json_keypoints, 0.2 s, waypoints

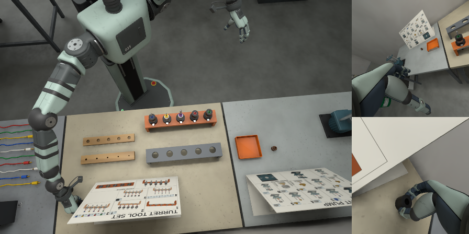R 426 -693 24, 0 0 -100, 88 -47 0, 27, tips 13 18 104, 20 58 106, 5 57 105, -9 34 49. L 429 344 354, 0 0 -100, -100 0 0, 81, tips 13 10 103, 18 -89 104, 3 -89 105, -11 -90 102. Base. Camera 711 -310 1087, -24 24 -94, 71 71 0
{"right": {"points": [426.3, -692.9, 143.6, 405.4, -682.2, 23.6, 446.6, -704.4, 23.6], "thumb": [12.8, 17.8, 104.5], "index": [19.8, 57.7, 105.7], "middle": [5.5, 56.8, 105.3], "ring": [-8.5, 34.3, 49.2]}, "left": {"points": [429.7, 344.2, 474.5, 379.2, 344.3, 354.6, 479.8, 344.3, 354.4], "thumb": [12.6, 10.3, 103.3], "index": [17.7, -89.0, 104.3], "middle": [3.4, -89.5, 105.3], "ring": [-10.5, -90.1, 102.1]}, "base": [0.0, 0.0, 0.000]}

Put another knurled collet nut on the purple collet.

{"right": {"points": [426.3, -693.4, 144.0, 412.1, -685.9, 24.0, 440.2, -700.8, 24.0], "thumb": [14.4, 32.8, 101.4], "index": [18.9, 50.3, 104.2], "middle": [5.3, 50.4, 103.2], "ring": [-8.5, 35.0, 48.3]}, "left": {"points": [429.6, 344.3, 474.7, 379.1, 344.4, 354.8, 479.7, 344.4, 354.6]}, "base": [0.1, 0.2, 0.000]}
